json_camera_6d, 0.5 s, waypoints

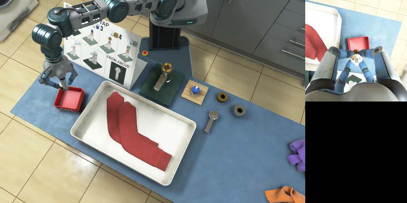R -386 -78 978, -12 53 84, -47 -77 42, 28, tips 0 -23 156, 25 0 157, 0 23 157, -22 0 157. Base. Camera 1057, 0 -39 -92
{"arm": {"position": [-0.386, -0.078, 0.978], "rotation": [-0.873, 0.346, -0.344, -0.473, -0.772, 0.424], "gripper": 0.028, "thumb": [0.000, -0.023, 0.156], "index": [0.025, 0.000, 0.157], "middle": [0.000, 0.023, 0.157], "ring": [-0.022, 0.000, 0.157]}, "base": [0.000, 0.000, 0.000]}

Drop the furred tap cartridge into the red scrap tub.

{"arm": {"position": [-0.418, -0.045, 1.046], "rotation": [-0.854, 0.387, -0.348, -0.506, -0.774, 0.382], "gripper": 0.013, "thumb": [0.000, -0.006, 0.147], "index": [-0.003, 0.000, 0.141], "middle": [0.000, -0.004, 0.142], "ring": [0.007, 0.000, 0.141]}, "base": [0.000, 0.000, 0.000]}
